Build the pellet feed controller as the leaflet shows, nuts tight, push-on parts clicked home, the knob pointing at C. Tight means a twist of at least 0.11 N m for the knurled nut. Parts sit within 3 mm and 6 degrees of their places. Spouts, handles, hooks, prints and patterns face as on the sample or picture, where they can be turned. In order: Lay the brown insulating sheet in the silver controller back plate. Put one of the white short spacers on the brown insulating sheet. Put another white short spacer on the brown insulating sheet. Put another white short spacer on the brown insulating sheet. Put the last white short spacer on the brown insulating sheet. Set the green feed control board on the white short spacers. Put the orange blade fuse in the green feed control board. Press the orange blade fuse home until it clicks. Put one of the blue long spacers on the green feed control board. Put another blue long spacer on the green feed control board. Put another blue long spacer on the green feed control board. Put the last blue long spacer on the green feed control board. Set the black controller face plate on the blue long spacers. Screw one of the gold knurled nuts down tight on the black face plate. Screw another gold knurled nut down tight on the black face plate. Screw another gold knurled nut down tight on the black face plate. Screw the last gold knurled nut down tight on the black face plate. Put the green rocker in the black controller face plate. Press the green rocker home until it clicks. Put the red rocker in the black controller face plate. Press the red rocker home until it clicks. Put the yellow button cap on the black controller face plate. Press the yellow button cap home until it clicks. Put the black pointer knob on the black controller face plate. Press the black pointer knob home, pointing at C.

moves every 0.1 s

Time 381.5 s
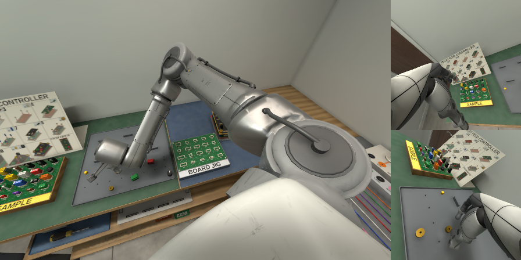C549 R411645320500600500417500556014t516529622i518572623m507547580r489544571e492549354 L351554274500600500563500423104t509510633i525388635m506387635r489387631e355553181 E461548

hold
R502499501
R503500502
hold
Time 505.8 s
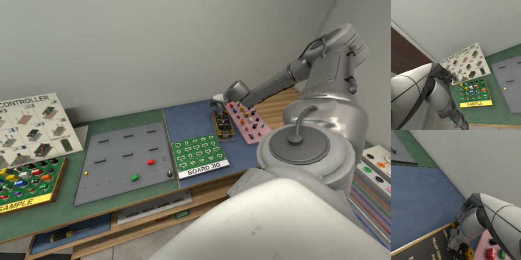C549 R532646413501600500428501570014t516529622i518572624m507547580r489543571e595537349 L351556274500600500563500423104t509510633i525388635m506387635r489387631e355553180 E461548

R504499499499445501500
R502498500499444501500
R500498500499444501500
R499498500499445501500
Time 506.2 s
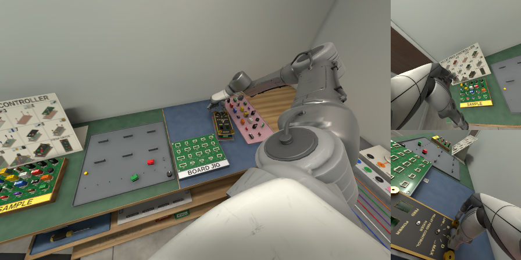C549 R532646413501600500400501495014t516529622i518572624m507547580r489543571e592548352 L350556274500600500563500423104t509510633i525388635m506387635r489387631e354553180 E461548

R499499499499445501500
R499498499500445500500
R499498498500445499500
R498498498499444499500
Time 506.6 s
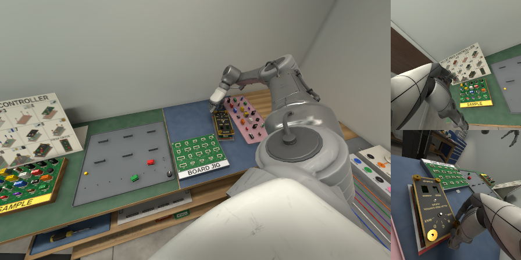C549 R532646413499600501436500424014t516529622i518572624m507547580r489543571e574559360 L351556274500600500563500423104t509510633i525388635m506387635r489387631e355553180 E461548

R498497498499444499500
R497497498500445499500
R498497497500445498500
R499497497500445498500
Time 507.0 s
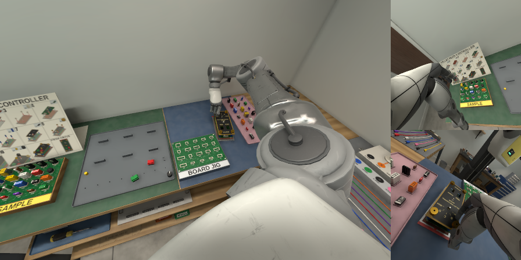C549 R532646412499600501512501401014t516529622i518572624m507547580r489543571e554562365 L351556274500600500563500423104t509510633i525388635m506387635r489387631e355553180 E461548

R500497497500457499500e477484506
R500497498499478499500
hold
hold
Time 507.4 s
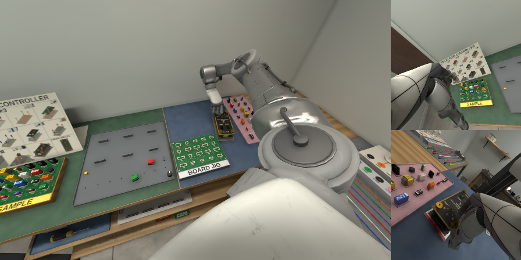C549 R532645412500600500540500408014t516529622i518572624m507547580r489543571e549557366 L351556274500600500563500423104t509510633i525388635m506387635r489387631e355553180 E461548

hold
R501499498
Rt500502500i500498500
Rt501505500i501494500
hold
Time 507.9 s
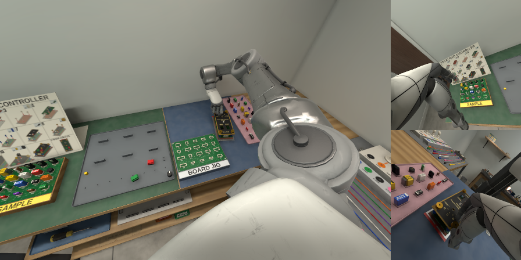C549 R532645412500600500540500408012t516531622i518570624m507547580r489543571e549557366 L351555274500600500563500423104t509510633i525388635m506387635r489387631e355553180 E461548

Rt501505500i501494500
Rt500499500i501494500
Rt500499500i501494500
Rt500504499i500496498
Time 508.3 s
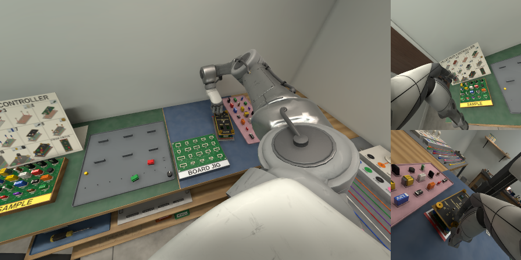C549 R532645412500600500540500408008t517532622i519564625m507547580r489543571e549557366 L351556274500600500563500423104t509510633i525388635m506387635r489387631e355553180 E461548

Rt501513497i501491495m500500498r500500498
Rt502516495i502488493m500500496r500500497
Rt501515495r500500497
Rt501514496m500500497r500500497
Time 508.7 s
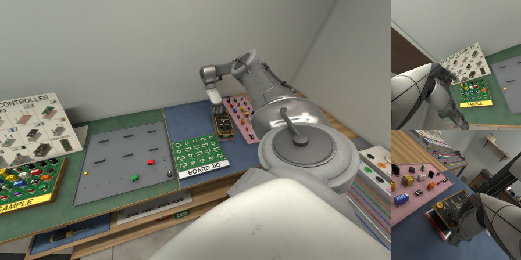C549 R532645412500600500540500408005t517534622i519563624m507547576r489543568e549557366 L351556274500600500563500423104t509510633i525388635m506387635r489387631e355553180 E461548

Rt501512497i502490495m500500497r500500497
Rt501509498i502492497m500500497r500500497
Rt501509497i501492496m500500497r500501497
R500499498501503500500t501510497m500500497r500501497
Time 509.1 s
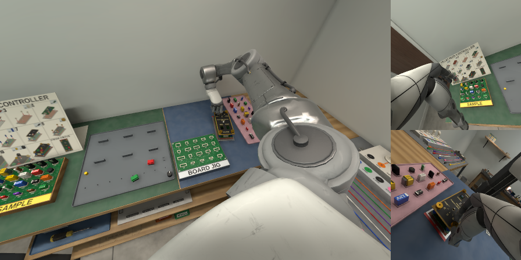C549 R532645412500600500540500408005t517534622i519563624m507547573r489544565e549557366 L351555274500600500563500423104t509510633i525388635m506387635r489387631e355553180 E461548

R500500499501517500500t501510497m500500497r500501497
R500500499500532500500
R500500499500539500500t501510497i502490496m500501497r500501498
R500500499500541500500t501512497i502489495
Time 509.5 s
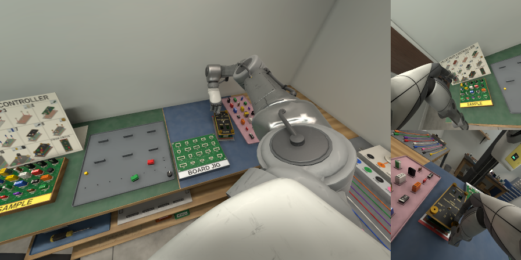C549 R532645413501600500502500400005t517534622i519564624m507547570r489545562e552562365 L351555274500600500563500423104t509510633i525388635m506387635r489387631e355553180 E461548

R500500499500541501500t501513496i502487494r500501499
R501499499501540501500t502515495i503485492r500501499
R501499499501535501500t501517494i503483491
R501499499500531501500t502518493i504482490
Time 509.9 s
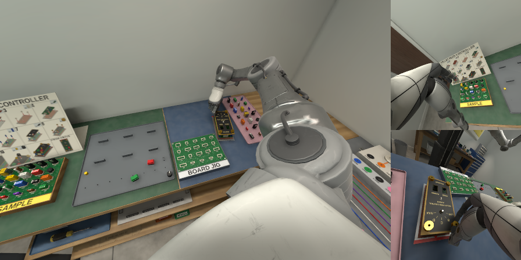C549 R532645413501600500447501415004t517535622i519564624m507548568r489546560e565561363 L351555274500600500563500423104t509510633i525388635m506387635r489387631e355553180 E461548

R500499499500528501500t502518493
R500499499500527501500t502518493
R501499499500527501500t502518494
R501499499501527500500t501518494
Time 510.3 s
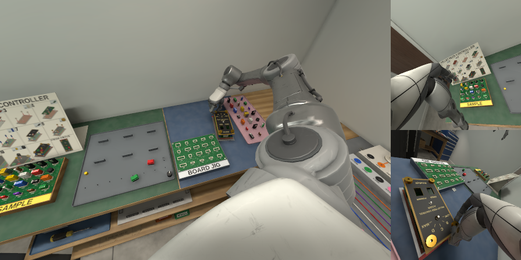C549 R532645413501600499418500443004t517535622i519564623m507548568r489546560e577558359 L351556274500600500563500423104t509510633i525388635m506387635r489387631e355553180 E461548

R501499499501527500500t501518494
R501499499501527501500t501518494e522488491
R501499499500527501500t501518493
R501500499500528501500t501518493
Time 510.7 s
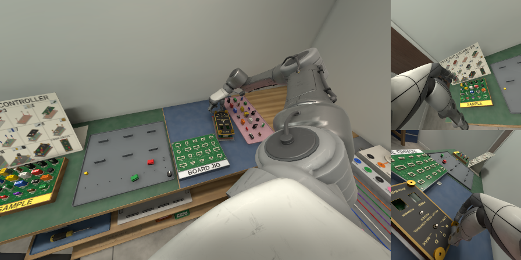C549 R532645413501600499402501480004t517535622i519564624m507548568r489546560e587552355 L351555274500600500563500423104t509510633i525388635m506387635r489387631e355553180 E461548

R501500499501528500500t501518493
R501499498501527500500t501518494
R502499498500527500500t501518494
R502499499500527501500t501518494
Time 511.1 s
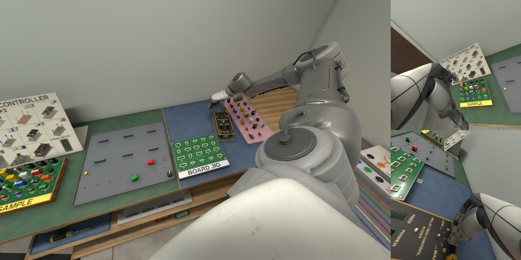C549 R532645413501600499402501521004t517536622i519564624m507548568r489546560e595547351 L351556274500600500563500423104t509510633i525388635m506387635r489387631e355553180 E461548

R502499498501527500500t501518493
R502500498501527500500t501518493
R501500498501527500500t501518493
R501499498501525500500t501518493
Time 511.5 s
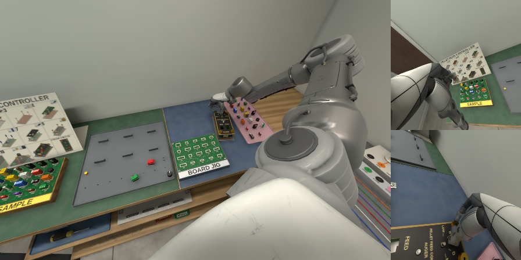C549 R532645413500600499419501558004t517536622i519564624m507548568r489546560e598542348 L351556274500600500563500423104t509510633i525388635m506387635r489387631e355553180 E461548

R501499498500516500500t501518493
Rt501518493
Rt501518493
Rt501518493
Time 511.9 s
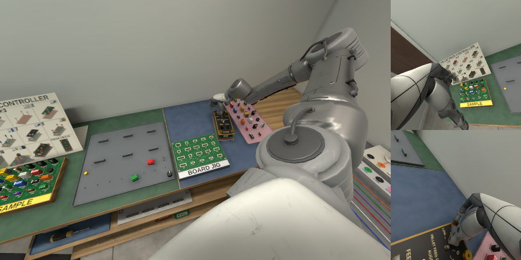C549 R532645413500600499428501569004t517536622i519564624m507548568r489546560e597539348 L351556274500600500563500423104t509510633i525388635m506387635r489387631e355553180 E461548

R501499498501501500500t501518493
R501500498500512500500t501518493
R501500498500523500500t501518493
R500499498500528500500t501517494e484484508
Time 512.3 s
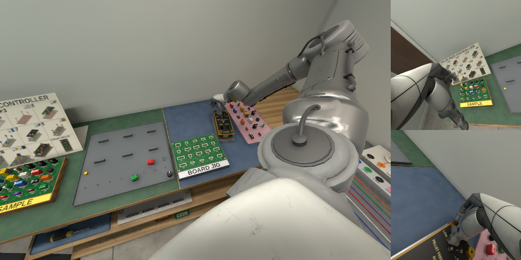C549 R532645413499600499445500584004t517535622i519564624m507548568r489546560e594535350 L351555274500600500563500423104t509510633i525388635m506387635r489387631e355553180 E461548

R501499498500529500500t501518494e489492506
R502500498500529499500t501518493e492499505
R502500497501529499500t501518493e494506505
R501500497501530499500t501518493
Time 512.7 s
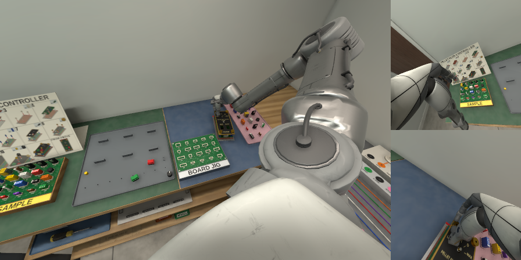C549 R532645413499600500485500599004t517536622i519564624m507548568r489546560e592534351 L351556274500600500563500423104t509510633i525388635m506387635r489387631e355553180 E461548

R501500497500530499500t501518493
R501500497499529499500t501518493
R501500497500527499500t501518493
R501500497500517499500t501517493
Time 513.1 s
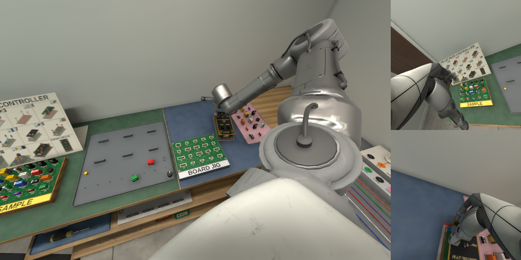C549 R532645413499600500525500597004t517536622i519564624m507548568r489546560e586535354 L351556274500600500563500423104t509510633i525388635m506387635r489387631e355553180 E461548

Rt501517493
R501500496500501500500t501517493
Rt501517493
Rt501517493
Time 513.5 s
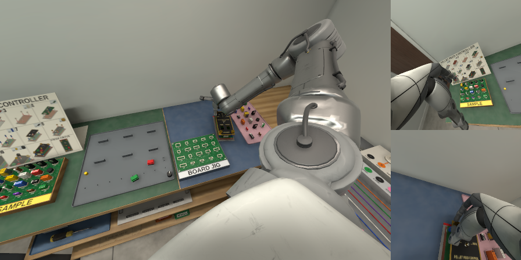C549 R532645413499600500528500596004t517536622i519564624m507548568r489546560e585536355 L351556274500600500563500423104t509510633i525388635m506387635r489387631e355553180 E461548

Rt501517493
Rt500509497i501490496
Rt500499500i500499500
Ri500501500
hold
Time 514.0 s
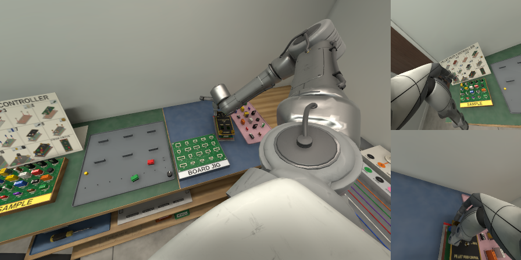C549 R532645413499600500528500596005t517536622i519566624m507548568r489546560e585536355 L351556274500600500563500423104t509510633i525388635m506387635r489387631e355553180 E461548

Rt500498500i500501499
Rt500498500
Rt499495500i499505500m500500501r500500501
Rt499495500i498507500m500499506r500498505
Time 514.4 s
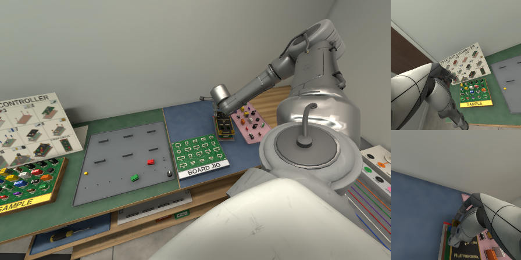C549 R532646412499600500528501596010t517532622i519569624m507548569r489546561e585536355 L351556274500600500563500423104t509510633i525388635m506387635r489387631e355553180 E461548

Rm500498508r500499506
Ri499503499m500499508r500499506
R500499500500492500500i500499500m499500506r500499506
R501499500500477500500r500499505
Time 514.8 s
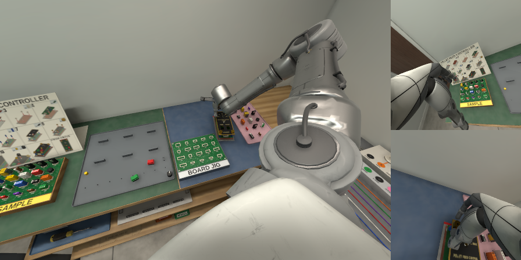C549 R532646413500600499519501598014t516529622i518573624m507547578r489544569e586536355 L351556274500600500563500423104t509510633i525388635m506387635r489387631e355553180 E461548

R502499500500465500500m500500503
R503499499500461500500
R503498499500461501500
R502498499500462501500
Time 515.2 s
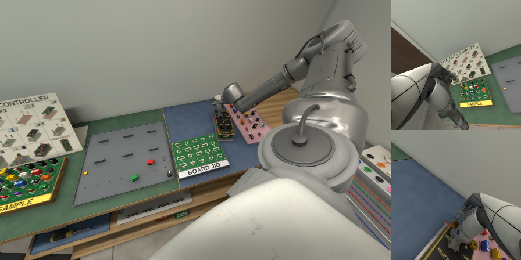C549 R533645413501600499464501593014t516529622i518572624m507547580r489544571e593535350 L351555274500600500563500423104t509510633i525388635m506387635r489387631e354553180 E461548

R502499499500470501500
R502499500500485501500
hold
hold
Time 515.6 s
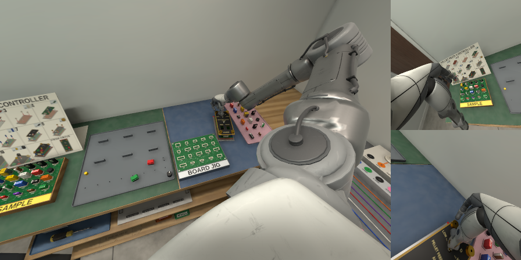C549 R534646413500600500446501584014t516529622i518572624m507547580r489544571e596536349 L351556274500600500563500423104t509510633i525388635m506387635r489387631e355553180 E461548

hold
Rt500503500i500496500
Rt501505500i501495500
Ri501495500
Rt501505500i501495500
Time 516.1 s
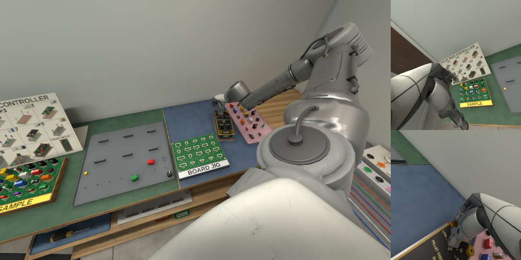C549 R534645413500600499446500584008t517533622i519568624m507547580r489544571e596536348 L351556274500600500563500423104t509510633i525388635m506387635r489387631e355553180 E461548

Rt501505500i500495500
Rt500499500i500495500
Rt501506498i501494497m500500499
Rt501513495i502487493m500500497r500500497
Rt502520493i504483490m500500496
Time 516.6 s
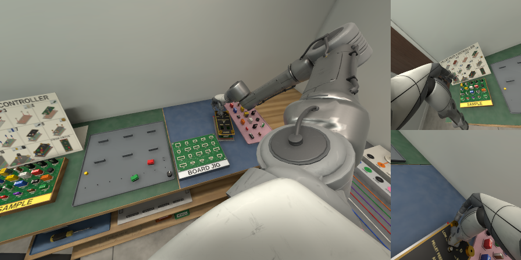C549 R534645413500600499446500584005t517535622i519564624m507547579r489544570e596536348 L351556274500600500563500423104t509510633i525388635m506387635r489387631e355553180 E461548

Rt501518493i503484491r500500497
Rt502519493i503483491m500500497r500500497
R499499498500499500500t501518494m500500497r500500497
Rt502518494m500500497r500500497
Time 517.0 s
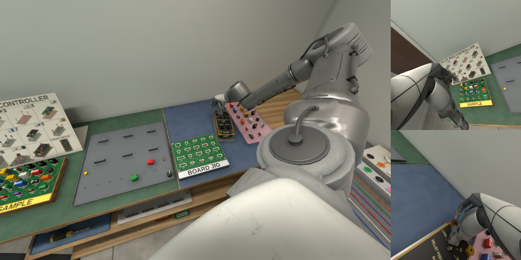C549 R533646413500600499446501584002t517536622i526563623m507547575r489544566e596536348 L351555274500600500563500423104t509510633i525388635m506387635r489387631e354553180 E461548

Rt502518494m500500497r500501497
R500499499500506500500t502518493i495485491m500500497r500501497
R500499500500516500500e492497505
R500499500501523500500m500500497r500501497
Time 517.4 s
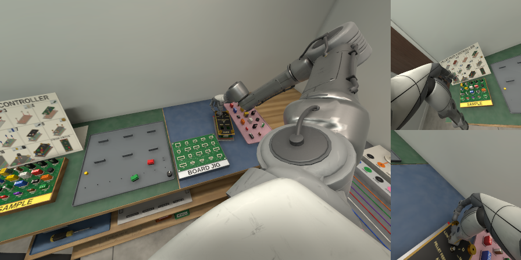C549 R533645413500600499455501589002t517537622i524563623m507547571r489545563e595536349 L350555274500600500563500423104t509510633i525388635m506387635r489387631e354553180 E461548

R501499500501526500500
R502499499500527500500e487497508
R502499499500527500500t504518493i499483491m500501498r500501499
R501499499500527499500t503513496i498488494
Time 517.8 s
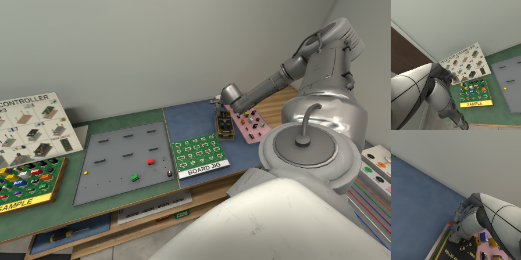C549 R534645413499600500492500600000t519544620i523555619m507547569r489546560e591534352 L351555274500600500563500423104t509510633i525388635m506387635r489387631e355553180 E461548

R501499499500526499500t500509498i499493498m500502499
R501499499500520499500t500511496i498492496
R501500498500510499500t499498502i498503504m499499512r500497511
Rt500501502i499500504
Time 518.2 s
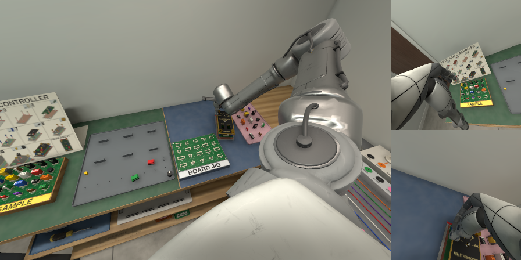C549 R534645413500600500521500598000t519544621i520555621m507548570r489546562e587535354 L351555274500600500563500423104t509510633i525388635m506387635r489387631e355553180 E461548

Rr500498510
Rt500501500i500502502m500501504
R501500500500500500500t501510496i501493497m500501499r500500499
Rt502517492i503487492m500500497r500500497
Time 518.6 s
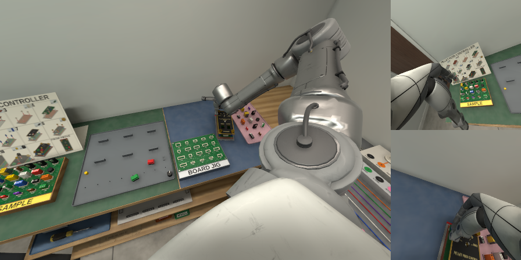C549 R533644413500600500521500598000t518543623i520555623m507547580r489544571e587535355 L351555274500600500563500423104t509510633i525388635m506387635r489387631e355553180 E461548

Rt502521491i503483490
Rt504519491i504485490m500500497r500500497
Rt504518491m500500497r500500497
Rt503515492i503487491
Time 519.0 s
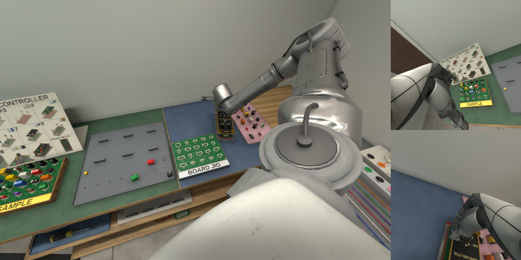C549 R533644413500600500521500598000t519545622i520554622m507547575r489544567e587535354 L351555274500600500563500423104t509510633i525388635m506387635r489387631e355553180 E461548

Rt501505496i501497496m500499500r500500501
Rt498490499i499513500m500499503r500500504
Rt497481500i498522502m500499504r500500505
Rt497482501
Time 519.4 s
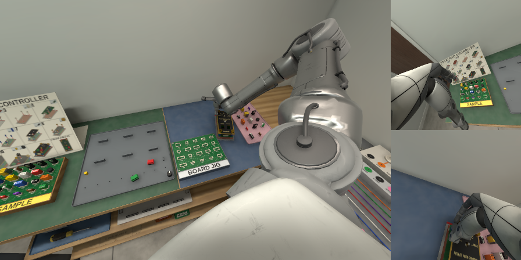C549 R533644413500600500521500598001t518537621i520563621m507546577r489543570e587535354 L351555274500600500563500423104t509510633i525388635m506387635r489387631e355553180 E461548

Rt498489501i497516503m500500502
Ri499504501m500501502
Rt500500501i500499500
Rt500501500
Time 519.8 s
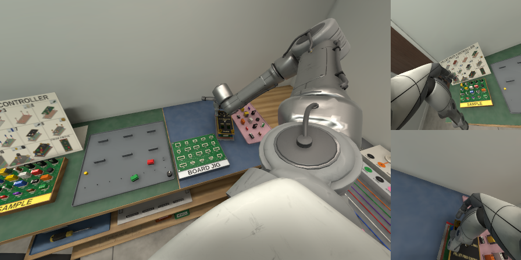C549 R533645413500600500521500598019t516526622i518576624m507547580r489544571e587535354 L351555274500600500563500423104t509510633i525388635m506387635r489387631e355553180 E461548

hold
Rt500501500i500498500
Rt500501500
Rt500501500
hold
R500496498t500501500
R500489498i500499500
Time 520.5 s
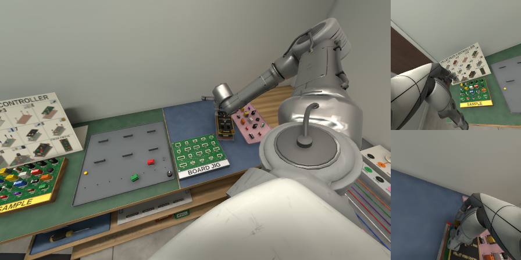C549 R533644413500600500521500598016t516528622i518574624m507547580r489544571e587535354 L351555274500600500563500423104t509510633i525388635m506387635r489387631e355553180 E461548

R501485499
R501489499
hold
hold
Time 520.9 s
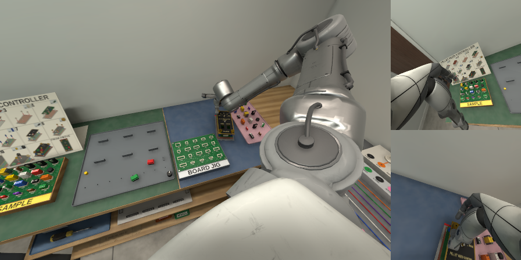C549 R533640413500600500521500598015t516528622i518573624m507547580r489544571e588533353 L351555274500600500563500423104t509510633i525388635m506387635r489387631e355553180 E461548

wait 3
R500499499
hold
hold
R507501501
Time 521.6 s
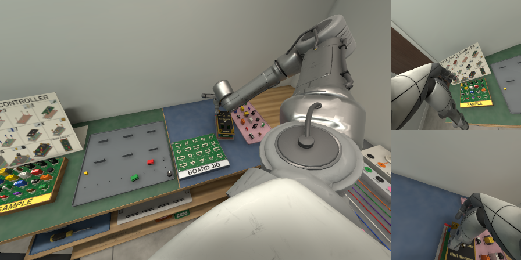C549 R533640413500600500521500598015t516528622i518573624m507547580r489544571e588533353 L351555274500600500563500423104t509510633i525388635m506387635r489387631e355553180 E461548

R514502503
R511501501
hold
R501499499
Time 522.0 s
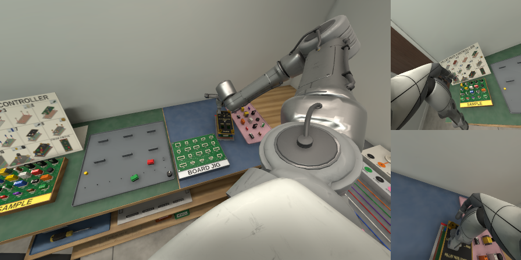C549 R537641414500600500521500598015t516528622i518573624m507547580r489544571e590533352 L351555274500600500563500423104t509510633i525388635m506387635r489387631e354553180 E461548

hold
hold
R500503500
R501508500
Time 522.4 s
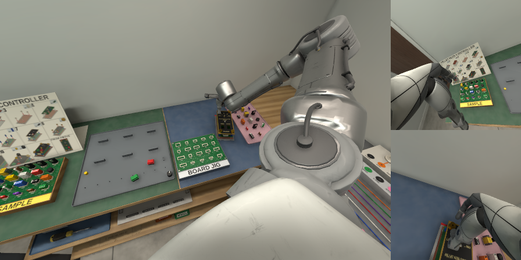C549 R537642414500600500521500598015t516528622i518573624m507547580r489544571e590534352 L351555274500600500563500423104t509510633i525388635m506387635r489387631e355553180 E461548

R501509500
R500507500
hold
hold
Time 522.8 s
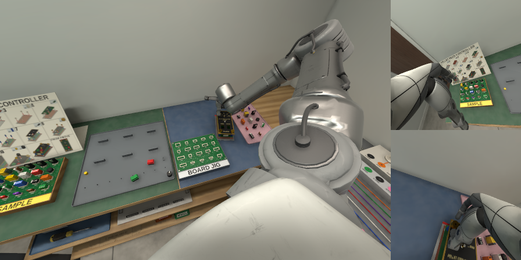C549 R537645415500600500521500598015t516528622i518573624m507547580r489544571e588536353 L351555274500600500563500423104t509510633i525388635m506387635r489387631e355553180 E461548

hold
hold
Rt500502500i500498500
Rt501505500i501495500
hold
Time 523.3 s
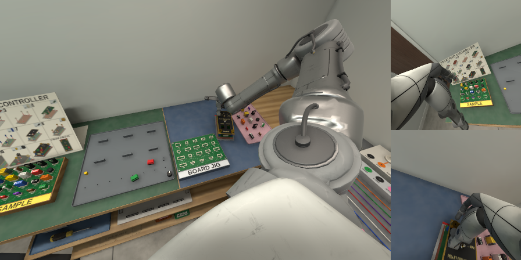C549 R537645415500600500521500598011t516531622i518570624m507547580r489544571e588536353 L351555274500600500563500423104t509510633i525388635m506387635r489387631e355553180 E461548

Rt501505500i501494500
Rt501505500i500495500
Rt500499500i500495500
Rt500499500i500494500
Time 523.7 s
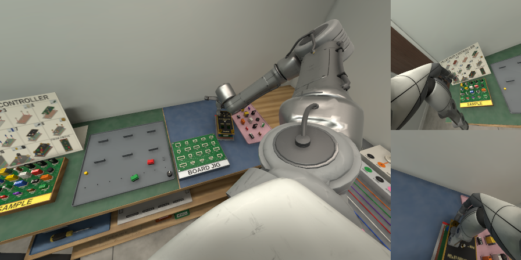C549 R537645415500600500521500598007t517533623i519566625m507547580r489544571e588536353 L351555274500600500563500423104t509510633i525388635m506387635r489387631e355553180 E461548

Rt501512496i502488494m500500499r500500499
Rt503526490i505478486m500500497r500500497
Rt504535483i506472478m500500496
R500499498t504533484i507472480r500500497
